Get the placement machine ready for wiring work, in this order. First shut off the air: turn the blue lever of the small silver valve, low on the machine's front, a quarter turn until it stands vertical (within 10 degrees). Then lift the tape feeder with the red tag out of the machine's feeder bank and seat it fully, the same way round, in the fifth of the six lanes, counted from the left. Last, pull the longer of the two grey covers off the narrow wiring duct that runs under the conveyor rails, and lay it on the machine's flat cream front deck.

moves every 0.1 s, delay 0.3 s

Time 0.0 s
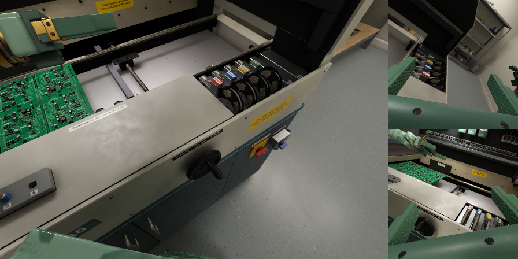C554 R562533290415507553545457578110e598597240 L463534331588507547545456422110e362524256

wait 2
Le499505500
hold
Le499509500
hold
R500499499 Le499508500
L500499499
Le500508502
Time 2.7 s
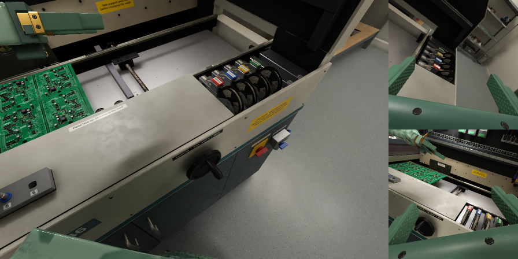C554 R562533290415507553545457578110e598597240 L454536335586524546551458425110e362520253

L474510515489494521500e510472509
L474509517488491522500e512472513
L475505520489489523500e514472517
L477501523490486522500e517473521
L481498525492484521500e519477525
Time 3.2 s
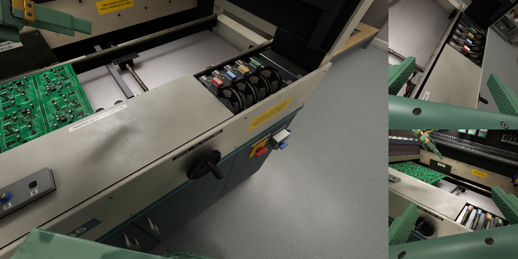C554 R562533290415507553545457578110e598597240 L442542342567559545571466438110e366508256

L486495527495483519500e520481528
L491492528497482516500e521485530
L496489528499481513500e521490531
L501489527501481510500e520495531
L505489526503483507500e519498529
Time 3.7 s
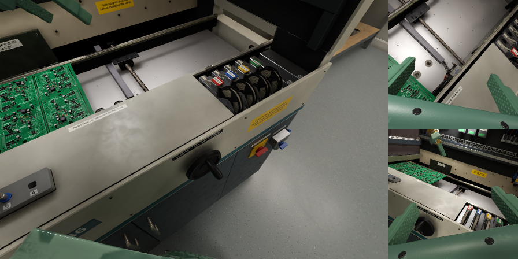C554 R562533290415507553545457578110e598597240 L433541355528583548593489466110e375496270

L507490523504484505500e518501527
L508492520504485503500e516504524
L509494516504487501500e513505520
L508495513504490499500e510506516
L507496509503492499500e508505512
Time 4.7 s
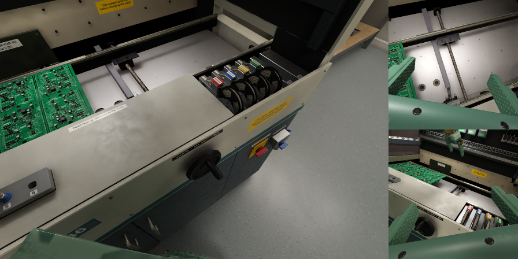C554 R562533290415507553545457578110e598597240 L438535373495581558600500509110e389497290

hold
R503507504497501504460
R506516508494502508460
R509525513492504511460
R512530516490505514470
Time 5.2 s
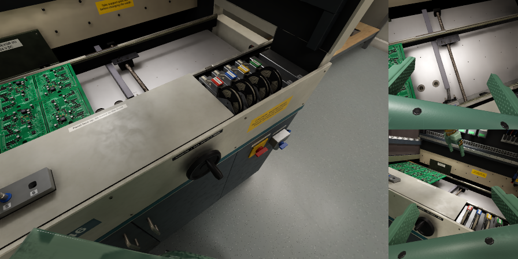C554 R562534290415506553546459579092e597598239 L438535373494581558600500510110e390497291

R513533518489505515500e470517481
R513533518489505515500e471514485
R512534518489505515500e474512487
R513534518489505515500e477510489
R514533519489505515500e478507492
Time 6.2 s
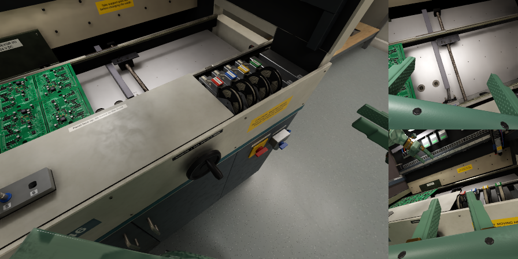C554 R575568308428487568565520573040e572610225 L438535373494581558600500509110e389497291

R514534518489505515500
R514535518488506515500e488501507
R514534518488505515500e488500510
R514534518489505515500
R514535519489505515500
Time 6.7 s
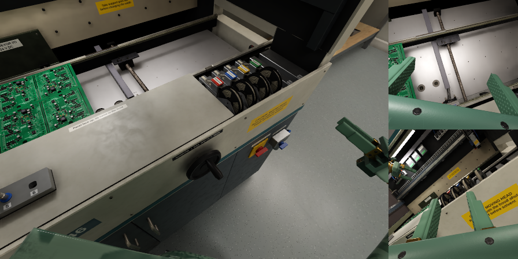C554 R582586318438483577561551560040e565611227 L438535373494581558600500509110e389497291

R514535518489505515500
R514535518489506515500
R514535518488506515500
R513535518488505515500e499497516
R514535517489505515500e501496517
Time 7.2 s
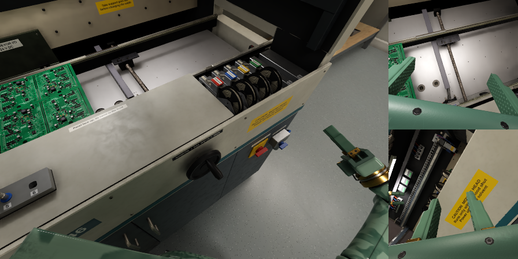C554 R589605327450483585547577543040e563611233 L438535373494581558600500509110e389497291

R514536517489505515500e504496517
R515536518488505515500
R514536518488505515500
R514536517488506514500
R513535516489505514500
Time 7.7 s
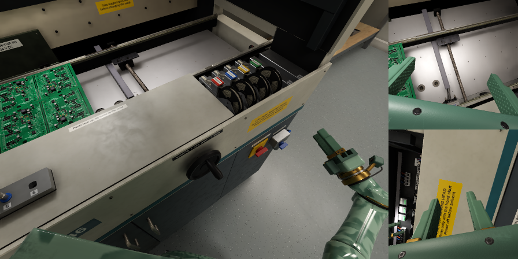C554 R596624337461489592526594522040e565608241 L438535373494581558600500509110e389497291

R513532515490505513500
R510525512492504510500
R506518508494503507500
R503509503
R502503501498501501500
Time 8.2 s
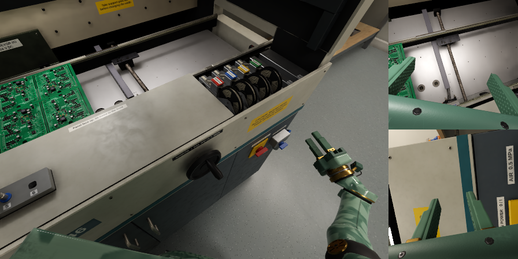C554 R602641345471498596503600503040e574604250 L438535373494581558600500509110e389497290

R500500500499500500500
hold
hold
R500501499 L500499499
R500505499e503506496 Le500503500
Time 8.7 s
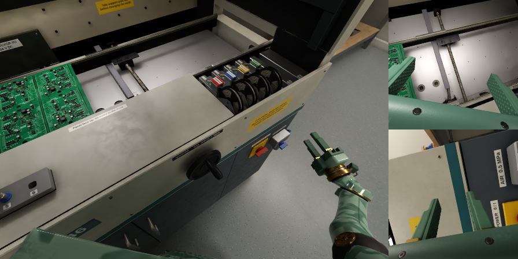C554 R603643346472500596500600500040e575603252 L438535373494581558600500509110e389497291

R500508500e504512493 L500498499e500506500
R500512500e503516492 Le500508501
R500512500e503518493 Le501508500
R500515499e503521492 Le501510501
R500517499e503523493 Le501512501
R500520500e503525493 Le502513501
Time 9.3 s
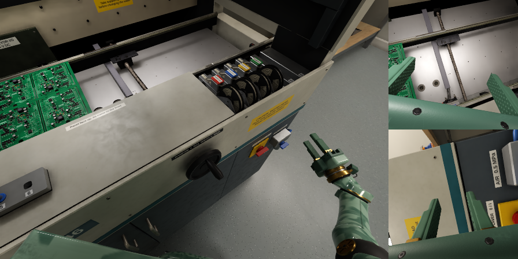C554 R602644344472500596500600500040e577605247 L438531371494581558600500509110e389496289

R499521500e503526493 Le502513501
R499521500e504526493 Le503514502
R500520499e504525494 Le503513502
R500521499e505524495 Le503513502
R500521500e505524495 Le503513502
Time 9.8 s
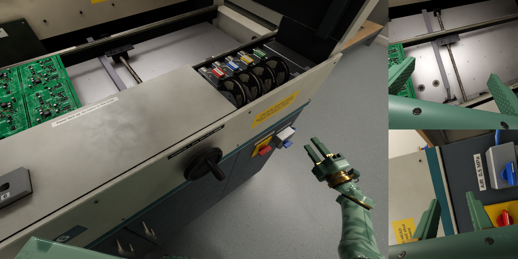C554 R601644339472500596500600500040e578607239 L437521367494581558600500509110e389493285

R500520500e505524494 Le504513502
R500517500500500501500e504523493 Le504513502
R499515500e504520494 L500499500e504511502
R500513499e505516495 Le503510502
R500511499e506512496 Le502508502
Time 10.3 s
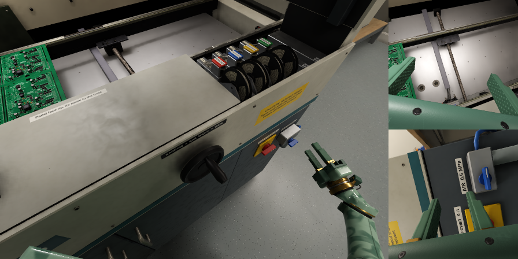C554 R600644334472500596500600500040e579608230 L436509361494581559600500509110e390488281

R500507500e506509497 L500500500e502506501
R500505500e505505497 L500501500e501504501
Re505502498
R499500499
hold
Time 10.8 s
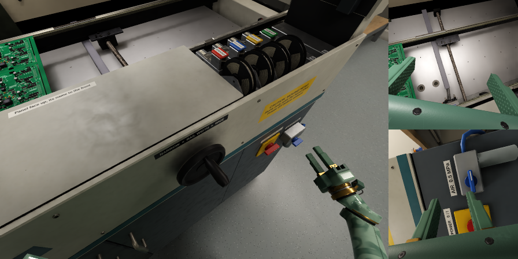C554 R600642330472500596500600500040e581607225 L435502358494581559600500509110e391485278

hold
hold
R499504506498497499500
R498509512495494497500
R497513517492492496500
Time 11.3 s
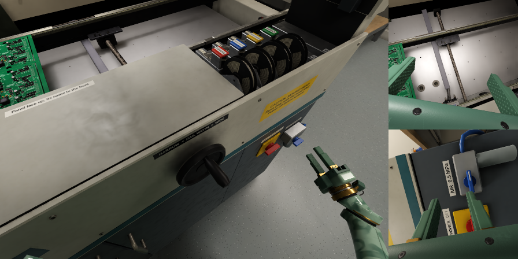C554 R600642330472500596500600500040e582607224 L435502357494581559600500509110e391485278

R496515519490492496500
R497513519491493496500
R496510518493495497500
R495507516496497499500
R494505514498498499500
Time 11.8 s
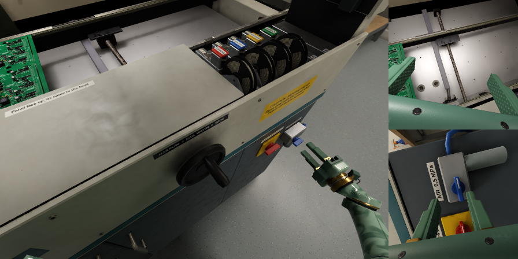C554 R598649338461514591506599487040e588602237 L435502357494581559600500509110e391485278

R495503510
R497501507
hold
hold
hold
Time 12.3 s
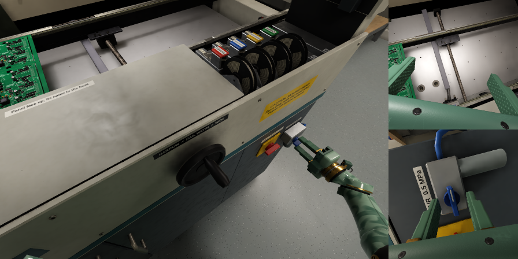C554 R595651345458518589508598484040e588597247 L435502357494581559600500509110e391485278

R500499500500500500460
hold
hold
hold
hold
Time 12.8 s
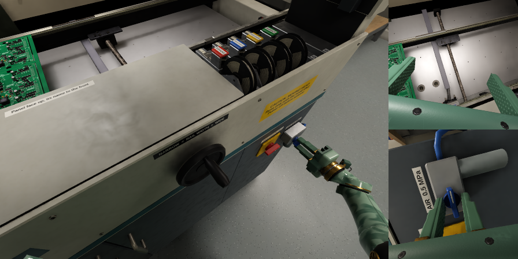C554 R595651345458518589508598484010e588597248 L435502357494581559600500509110e391485278

hold
R500500500505498488500
R500500500511495474500
R500500500515493463500
R500500499517491457500
R500500499518491455500
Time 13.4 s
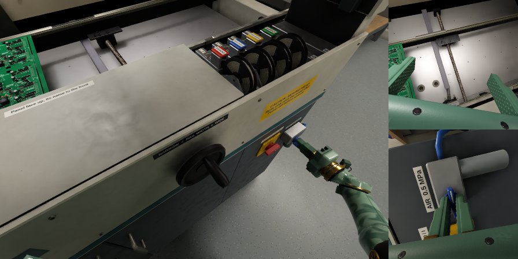C554 R595651345459516590518598490010e588597248 L435502357494581559600500509110e391485278

R500500499519491454500
R500500499519491454500 L499499498
R500500499518491455500
R500500499517492460500
R500500500514494467500
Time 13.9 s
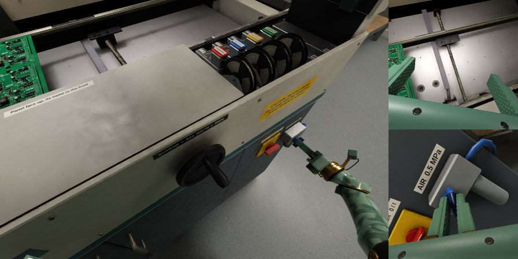C554 R595651345458517589578556526011e588597248 L435502357494581558600500509110e391485278

R500500500508497480500
hold
hold
hold
R499500500500501500532
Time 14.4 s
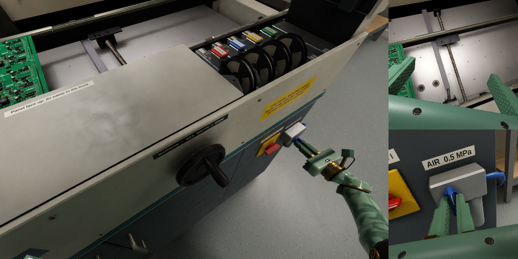C554 R595651345457517589590500543010e588596248 L435502357494581558600500509110e391485278

hold
hold
R501500500
hold
hold
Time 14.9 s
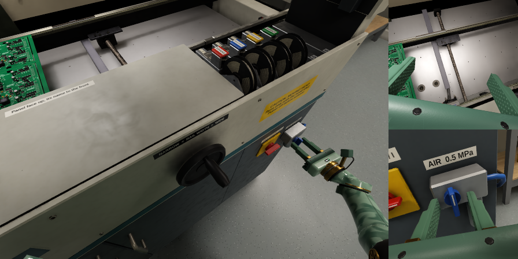C554 R595651345458518589590500543042e588597248 L435502357494581559600500509110e391485278

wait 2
R505497489
R509493478499499499500
R506485473498497498500
R498475475497494498500e511508455
R487463481496490496500e516501461
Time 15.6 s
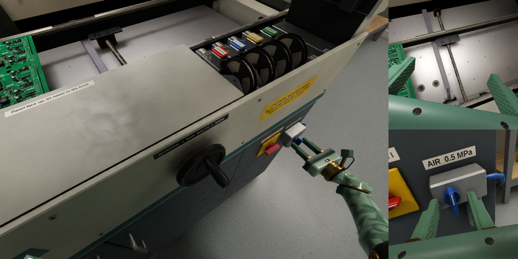C554 R597651342458518589590500543042e589599241 L435502357494581558600500509110e391485278

R479454487494487494500
R473450490493485494500
R472450489492484494500
R473450489492484494500
R474450490492485494500
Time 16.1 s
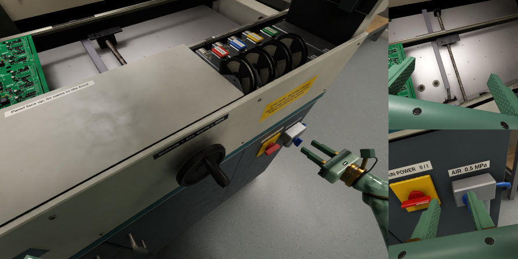C554 R592634332447530579583497556042e600598223 L435502357494581558600500509110e391485278

R475450490493487494500e525475508
R476450490493489494500
R476450490493491494500
R477449491494493494500
R477448492495496494500
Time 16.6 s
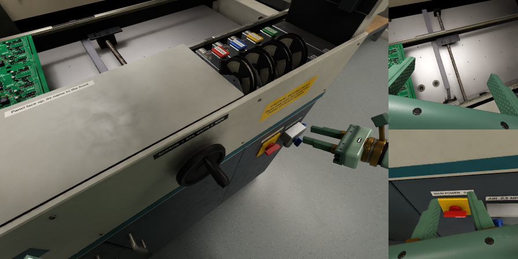C554 R579608327434546559566499575042e615584223 L435502357494581558600500509110e391485278

R478449492495499495500
R478450492495500495500
R478450492495501495500
R478449493495502494500e502478531
R477451494496502494500
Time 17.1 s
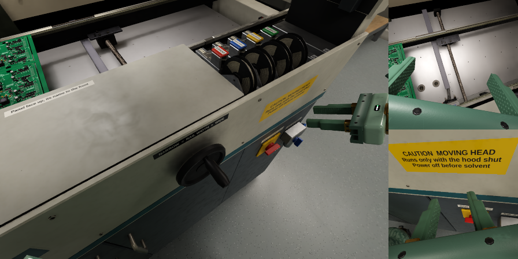C554 R567582323436559549560500580042e622571232 L435502357494581559600500509110e391485278

R473453496496502495500
R469455500495503495500
R464459506496505495500
R461464511496506496500
R458472516497507497500
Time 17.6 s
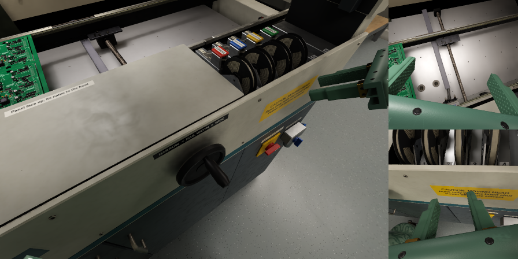C554 R554557321444570545563500577042e621558252 L435502357494581559600500509110e391485278

R455477520497508497500
R453484524498509497500
R453489526499509498500e456481536
R455493527499509499500
R459494525499508500500
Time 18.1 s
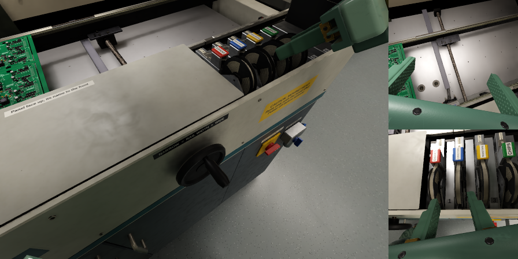C554 R533542329456577546573501569042e604541276 L435502357494581559600500509110e391485278

R469496519500506500500e472481515
R479497513500504500500
R490498507501502500500
hold
R500500500
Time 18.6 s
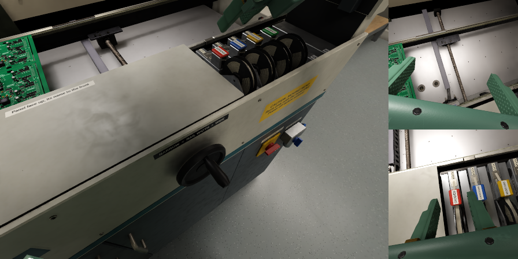C554 R512539341465579550582500558042e587532287 L435502357494581558600500509110e391485278

hold
R500502500
R500513502499500500500
R500525504
R499531505499500500500e505515498
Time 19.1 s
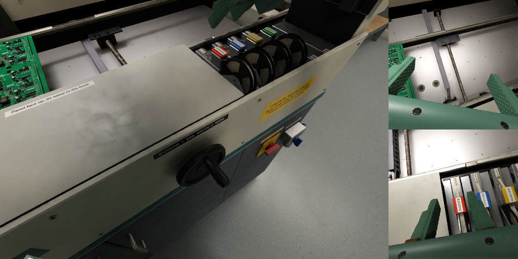C554 R511539342465579551582500557042e586533288 L435502357494581559600500509110e391485278

R499531504e506513497
R500528502
R500524500
R500517499
R500510499499500500500
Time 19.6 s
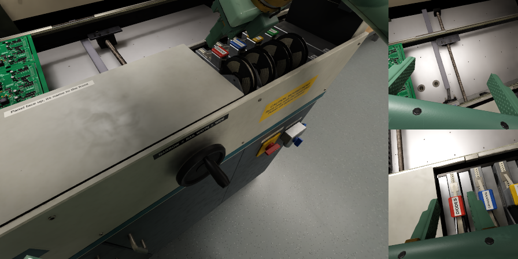C554 R510552344466580550582500557042e587540286 L435502357494581558600500509110e391485278

R500504499
hold
hold
R500500499500500500460
R500500499500500500460
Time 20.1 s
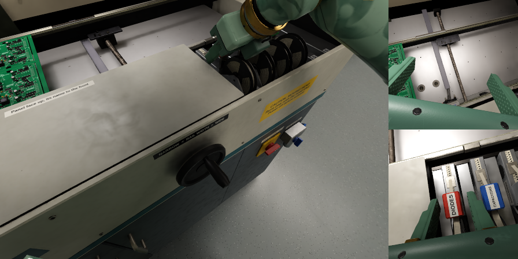C554 R510559344466580549582501557042e588543286 L435502357494581559600500509110e391485278

R500499500500500500463
hold
hold
hold
hold
R500499499
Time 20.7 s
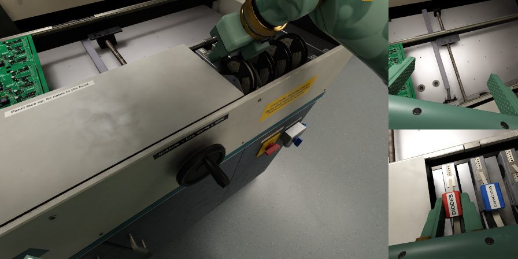C554 R510559344466580549582501557024e588543286 L435502357494581558600500509110e391485278

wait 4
R500498498
hold
hold
hold
R500484499
R500469499
R499452500501500500500
R502444501
R512447508
R525458516
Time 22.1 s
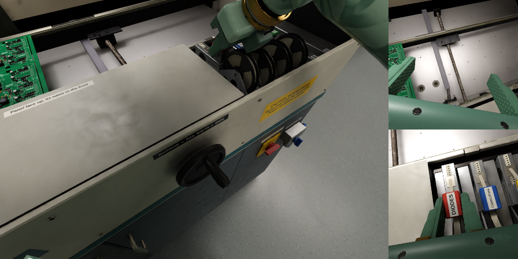C554 R510551344466581548582501557024e587536287 L435502357494581558600500509110e391485278

R537476525
R544489531
R548497533
R548498533
R548498532e502499499
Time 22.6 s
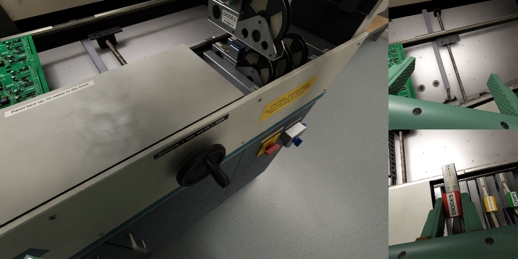C554 R522532353465580549582501557024e589524286 L435502357494581559600500509110e391485278

R547499531
R540507527
R531515521
R518526511
R507531504
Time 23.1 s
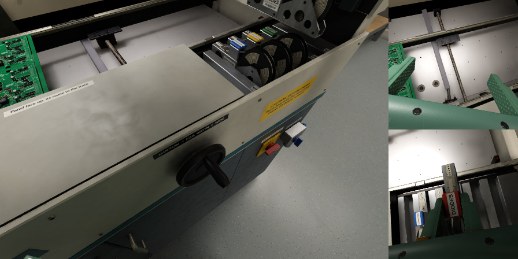C554 R546532370464580549582502557024e590523285 L435502357494581558600500509110e391485277

R500529499
R499521498
R499511497
hold
R500498498
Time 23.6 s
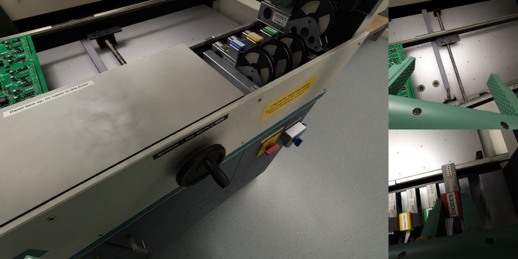C554 R553547375465580549582501557024e592532284 L435502357494581558600500509110e391485277

hold
hold
R501499496500500499500
R501501494501500499500
R501506494
R501509497
